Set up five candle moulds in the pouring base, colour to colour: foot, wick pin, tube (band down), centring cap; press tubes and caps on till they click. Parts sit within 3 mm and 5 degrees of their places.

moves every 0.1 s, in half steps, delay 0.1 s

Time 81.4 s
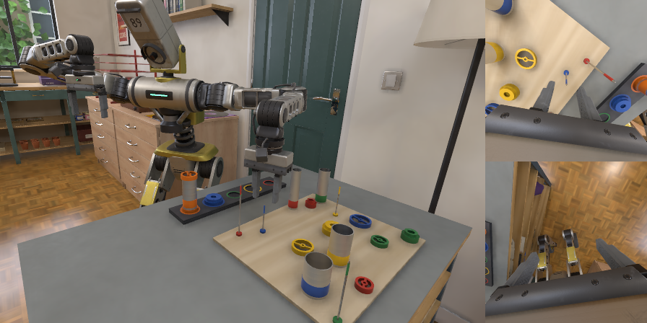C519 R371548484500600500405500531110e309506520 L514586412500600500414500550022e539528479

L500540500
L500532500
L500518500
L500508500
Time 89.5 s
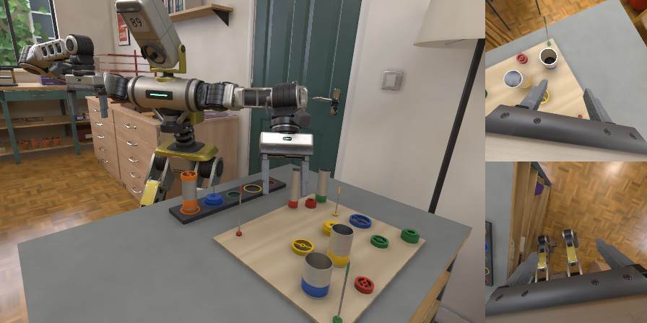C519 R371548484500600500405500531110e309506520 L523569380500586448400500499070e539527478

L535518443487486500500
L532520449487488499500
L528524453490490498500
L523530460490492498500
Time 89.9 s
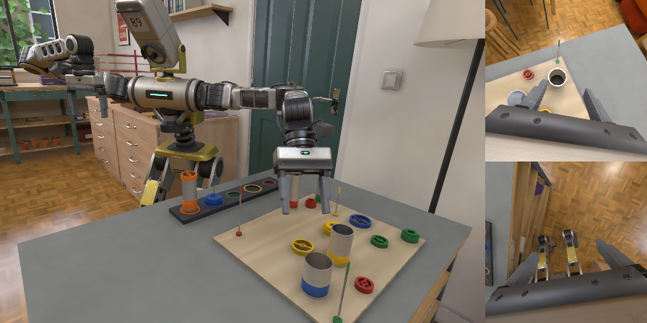C519 R371548484500600500405500531110e309506520 L531573368506580441401500489070e534528472

L520536467492492498500
L518540475494494499500
L510542483496496500500
L507540490
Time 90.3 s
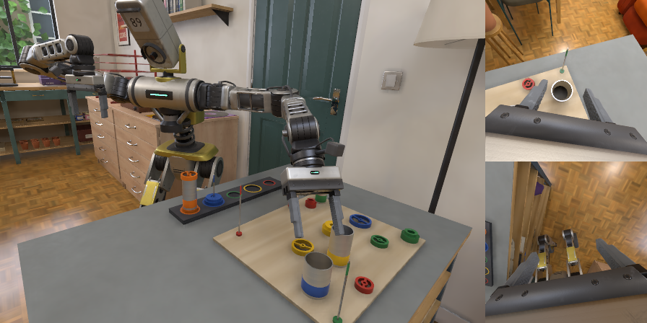C519 R371548484500600500405500531110e309506520 L536581361510577437401500484070e530531467

L503530495
Re500502500 L501518498e497498497
hold
L500500500
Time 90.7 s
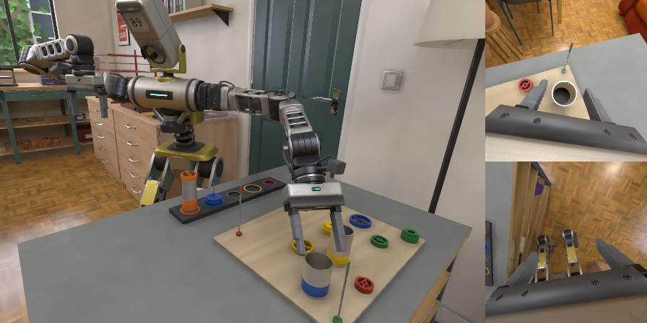C519 R371548484500600500405500531110e309506520 L536587360510577437401500484070e529531466

hold
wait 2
L497506501
L497514503
L499528502
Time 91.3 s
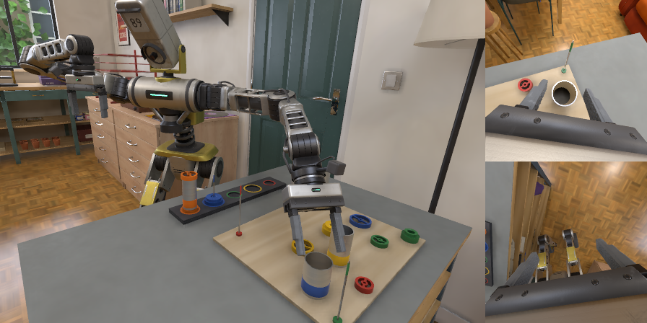C519 R371548484500600500405500531110e309506520 L536588360510577437401500484070e529532466

L502538501
L500538500
L500532500
L500522500
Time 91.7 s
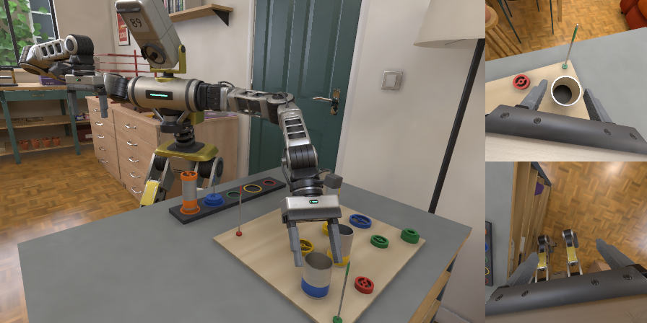C519 R371548484500600500405500531110e309506520 L536595361510577437401500484070e528535465

L500512500
L500506500
hold
hold
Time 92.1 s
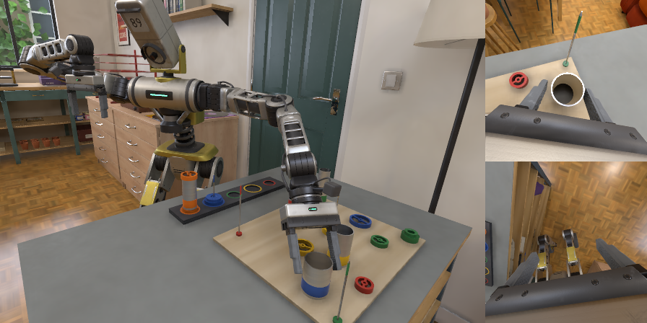C519 R371548484500600500405500531110e309506520 L536598361510577437401500484070e528535465

L500498500500500500460
L500500500500500500460
L500500500500500500460
L500500500500500500490
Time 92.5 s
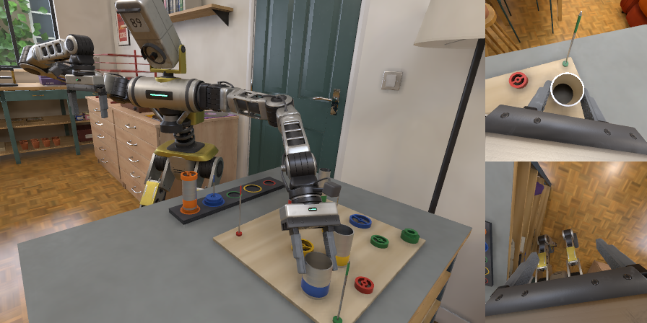C519 R371548484500600500405500531110e309506520 L536598361510577437401500484053e528535465

L500500500500500500490
L500500500500500500490
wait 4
L500490500
L500478500
L499460502
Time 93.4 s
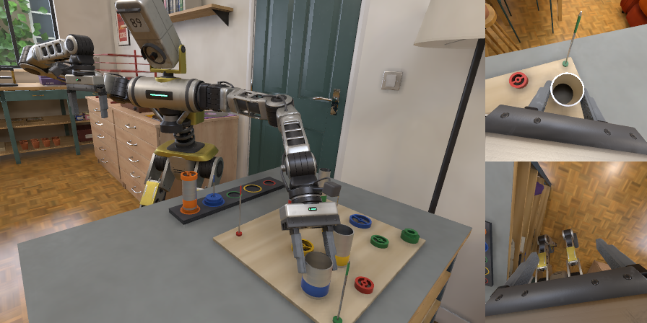C519 R371548484500600500405500531110e309506520 L536596361510577437401500484053e528534465

L497444503498502499500
L495438506500506500500
L491440509500508500500
L486446511500512500500
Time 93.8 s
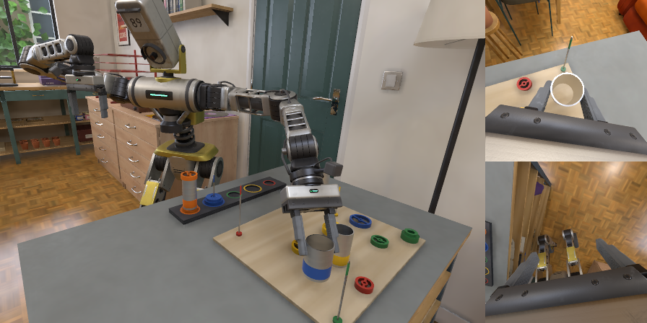C519 R371548484500600500405500531110e309506520 L535584362509577436401500487053e531530469

L485450513500514500500
L484456517500516500500
L481462518499518502500
L479466521500520500500
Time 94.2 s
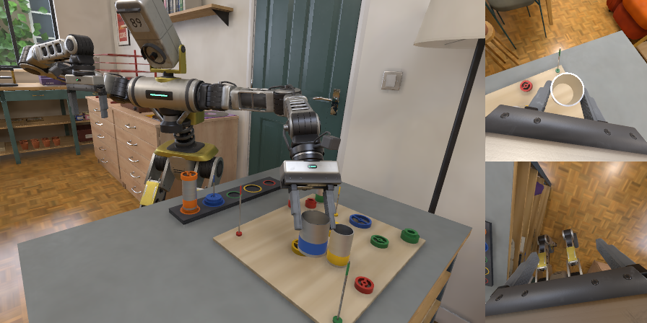C519 R371548484500600500405500531110e309506520 L532574365502576436400500498053e535528473

L478468525500522500500
L473470529500526500500
L471472535502528501500
L466474540500530500500
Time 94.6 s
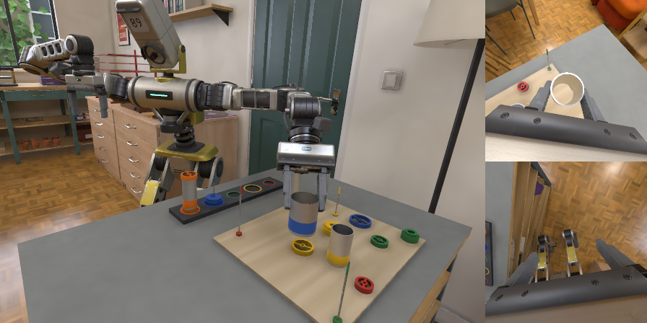C519 R371548484500600500405500531110e309506520 L526567371490577436401500516053e539528479

L463478542500532500500
L460480548499534502500
L460482554502534501500
L458484558502536501500
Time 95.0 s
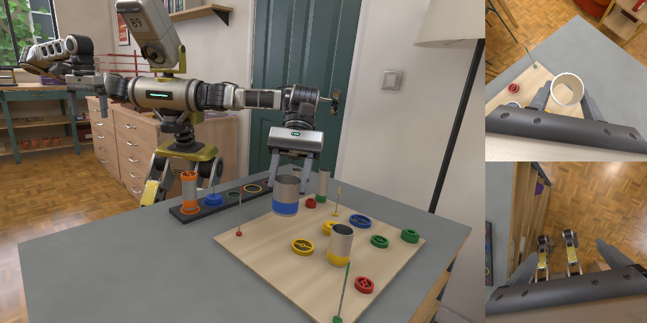C519 R371548484500600500405500531110e309506520 L518562381474576441408500540053e543530485

L457486560500538500500
L457488564500538500500
L456488568502538501500
L455488569502538501500
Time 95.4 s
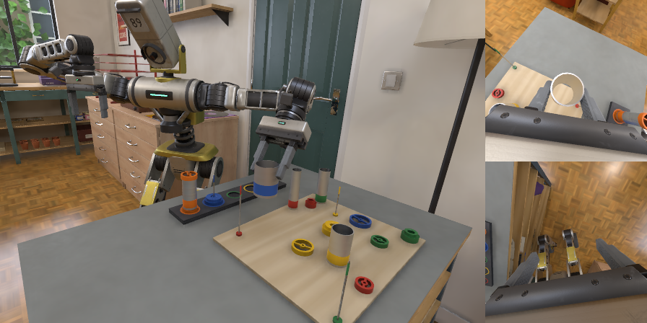C519 R371548484500600500405500531110e309506520 L508559395459577451423500564053e546532492

L453488573500538500500
L454488576499538502500
L453492578501538503500
L452494579502538501500e505514522
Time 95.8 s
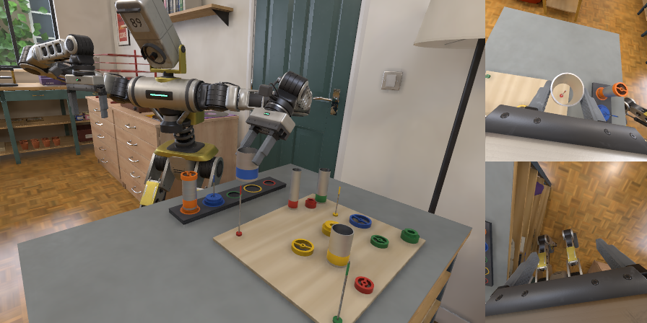C519 R371548484500600500405500531110e309506520 L498556411446576464445500584053e548533498

L453496582500538500500e503516521
L455500583500536500500e503514521
L457504579502534501500e505510522
L462510573502530501500e502512519
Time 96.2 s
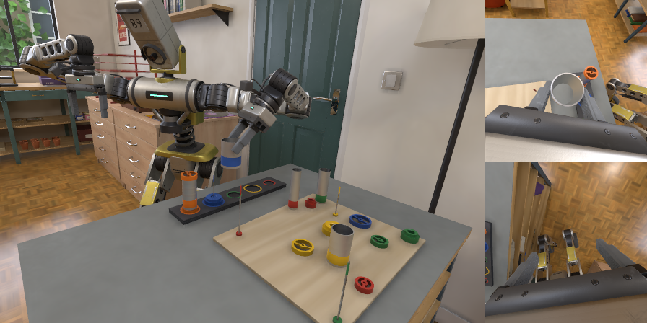C519 R371548484500600500405500531110e309506520 L488556430439577481471501596053e549537504

L467514566500526500500
L471516559500524500500
L474522552502522501500
L478526543502518501500
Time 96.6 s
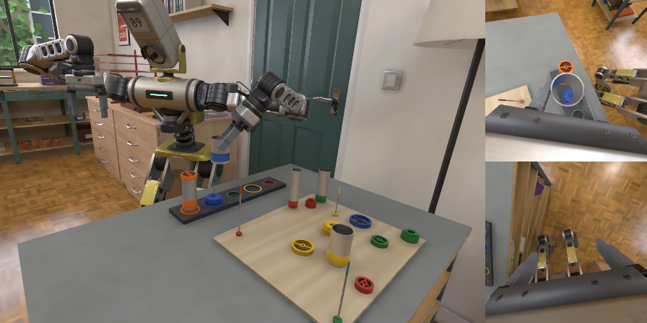C519 R371548484500600500405500531110e309506520 L481559444436577493490500600053e550539508

L483530536500514500500
L487534527500510500500
L492534516500506500500
L497528507
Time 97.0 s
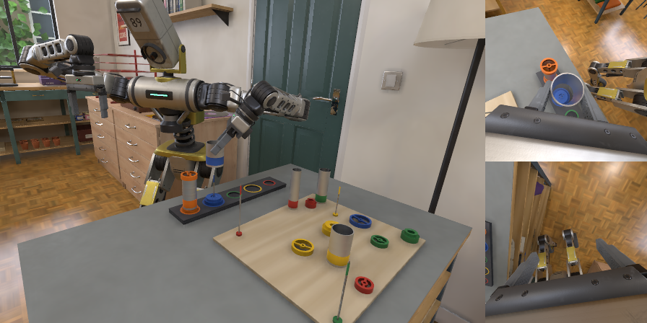C519 R371548484500600500405500531110e309506520 L477566451436576500500500600053e550540511

L498518504
L499510502
hold
hold
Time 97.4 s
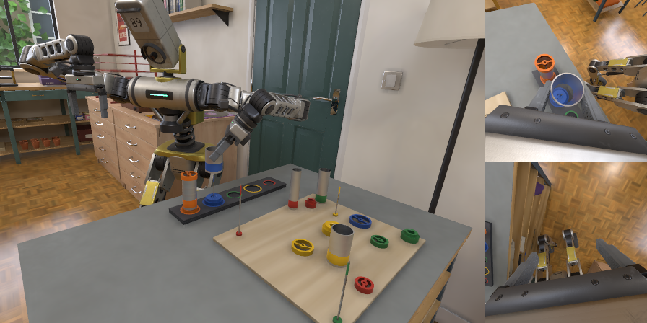C519 R371548484500600500405500531110e309506520 L477570452435576500501500600053e550540512

hold
hold
L501508498
L502520496
L501540498
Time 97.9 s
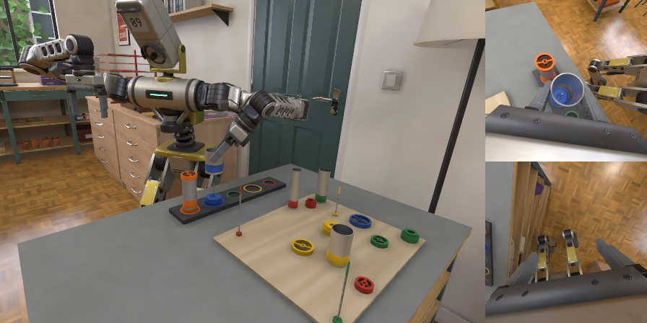C519 R371548484500600500405500531110e309506520 L477572451436576500501500600053e550540512

L498558499
L500566500e499504502
L501568498e499504497
L501554498
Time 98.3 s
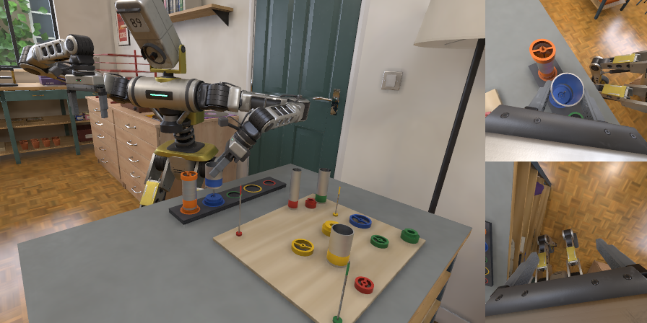C519 R371548484500600500405500531110e309506520 L477586451435576500501500600053e550540512

L502538501
L502526501
L500518500
L500514500
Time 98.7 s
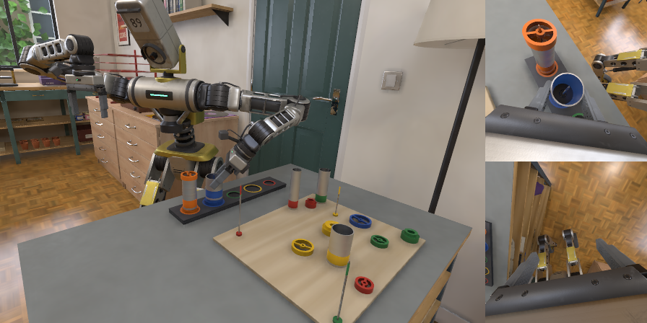C519 R371548484500600500405500531110e309506520 L477593451435576500501500600053e550539511

L500514500
L500520500
L500528500
L502530501501500498500
